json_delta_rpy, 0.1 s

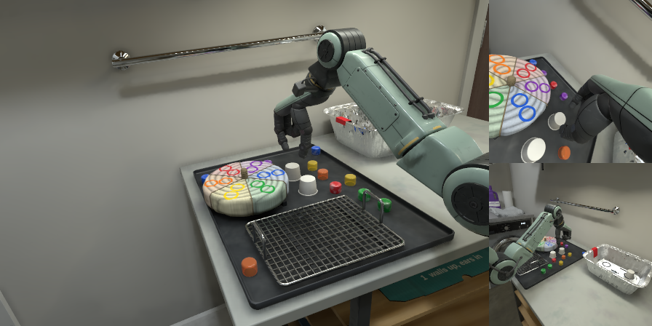R 599 336 89, 0 0 -100, 82 58 0, 26, tips 19 25 148, 19 87 150, 8 52 89, -13 48 80. Camera -122 405 386, 91 7 -41, 3 -99 -10

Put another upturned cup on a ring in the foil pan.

{"arm": {"position": {"x": 1.5, "y": 1.6, "z": -11.3}}}
